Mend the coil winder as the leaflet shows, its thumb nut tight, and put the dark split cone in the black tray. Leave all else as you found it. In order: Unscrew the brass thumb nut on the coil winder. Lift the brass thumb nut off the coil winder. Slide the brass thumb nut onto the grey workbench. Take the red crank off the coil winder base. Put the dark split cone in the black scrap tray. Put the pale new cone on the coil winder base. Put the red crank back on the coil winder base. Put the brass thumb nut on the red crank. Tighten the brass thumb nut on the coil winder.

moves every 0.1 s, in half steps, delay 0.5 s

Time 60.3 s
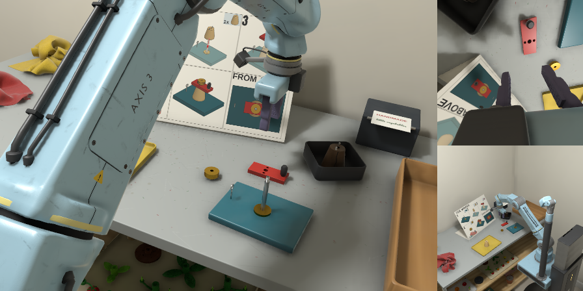C531 R529591431501600500454500411049e485512366

R393500500
R391498499
R394500498
R394500498
R393500500
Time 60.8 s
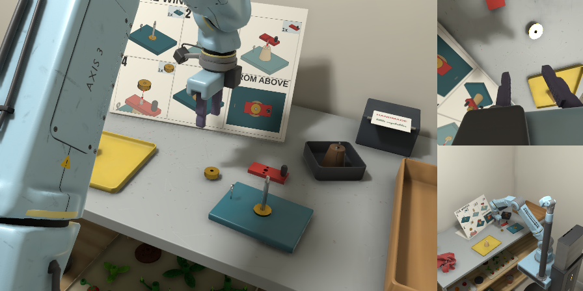C531 R497591431500600500453500412049e470505363

R394500498
R394506498
R400514498
R427526500
R459532501
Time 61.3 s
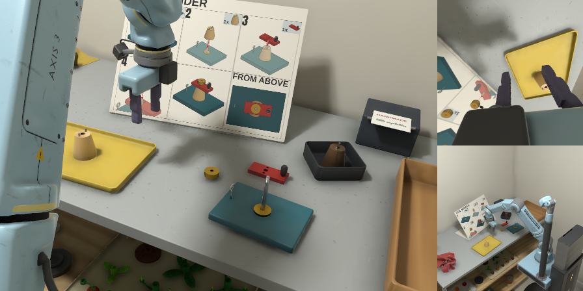C531 R467591431500600500453500411049e456502360

R485522501
R496508499
hold
hold
hold
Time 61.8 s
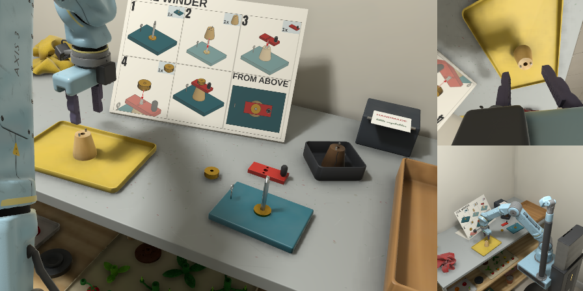C531 R446595431501600500453500412049e445504361

R501524498
R500546496
R498554493
R497544492
R498528495
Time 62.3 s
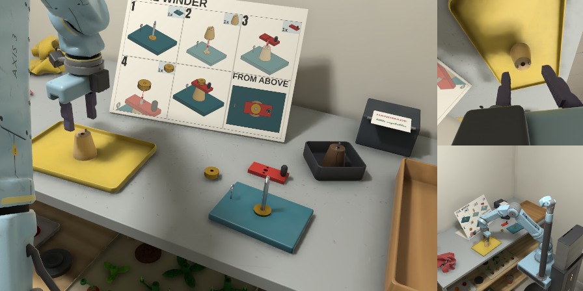C531 R445597431500600500454500411049e445504361

R499510497
hold
R500498500500500500460
R500500500500500500460
R500500500500500500460
